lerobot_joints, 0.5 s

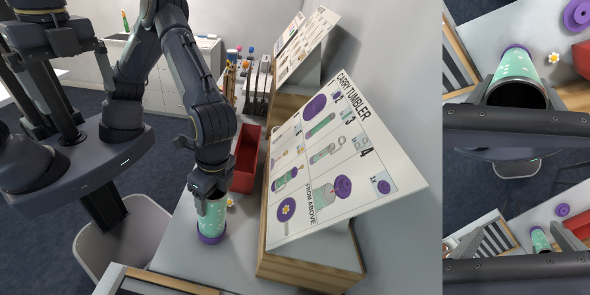R joints -45 13 4 89 -14 93 50, 318 -25 1211, 0 0 -100, 0 100 0, 110. L joints -15 48 2 74 -23 65 28, 556 80 966, 0 -1 -100, 0 100 -1, 72. Torso joints 537. Base. Camera 744 -155 1388, -44 63 -64, 80 60 3
{"right_j1.pos": -45.2, "right_j2.pos": 13.2, "right_j3.pos": 3.7, "right_j4.pos": 88.7, "right_j5.pos": -13.9, "right_j6.pos": 93.4, "right_j7.pos": 49.8, "right_grip.pos": 100, "left_j1.pos": -15.4, "left_j2.pos": 48.4, "left_j3.pos": 2.1, "left_j4.pos": 74.4, "left_j5.pos": -22.6, "left_j6.pos": 64.9, "left_j7.pos": 27.9, "left_grip.pos": 66, "t1.pos": 537.5, "forward.pos": 0.0, "left.pos": 0.0, "turn_left.pos": 0.0}

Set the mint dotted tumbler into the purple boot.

{"right_j1.pos": -45.2, "right_j2.pos": 13.1, "right_j3.pos": 3.7, "right_j4.pos": 89.0, "right_j5.pos": -13.9, "right_j6.pos": 93.2, "right_j7.pos": 49.9, "right_grip.pos": 100, "left_j1.pos": -15.7, "left_j2.pos": 47.9, "left_j3.pos": 2.2, "left_j4.pos": 74.4, "left_j5.pos": -22.6, "left_j6.pos": 65.4, "left_j7.pos": 28.0, "left_grip.pos": 57, "t1.pos": 538.3, "forward.pos": 0.0, "left.pos": 0.2, "turn_left.pos": 0.0}
